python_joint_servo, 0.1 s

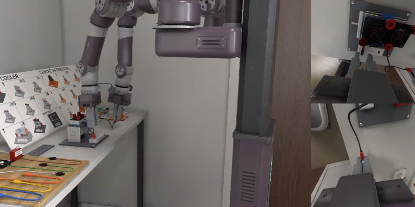R joints 0 87 -8 99 4 -9 -107, 471 -190 824, 19 -1 -98, 95 24 18, 6. L joints -24 72 29 50 4 30 32, 470 -1 843, -5 -2 -100, 20 -98 1, 20. Torso joints 885. Base. Camera -232 1018 1159, 38 -90 -19, -92 -39 1
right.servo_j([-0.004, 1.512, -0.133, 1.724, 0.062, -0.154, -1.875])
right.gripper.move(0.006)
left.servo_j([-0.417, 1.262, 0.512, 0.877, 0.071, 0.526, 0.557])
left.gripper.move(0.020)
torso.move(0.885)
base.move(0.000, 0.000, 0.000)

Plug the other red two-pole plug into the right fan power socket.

right.servo_j([-0.014, 1.466, -0.087, 1.822, 0.015, -0.384, -1.727])
right.gripper.move(0.000)
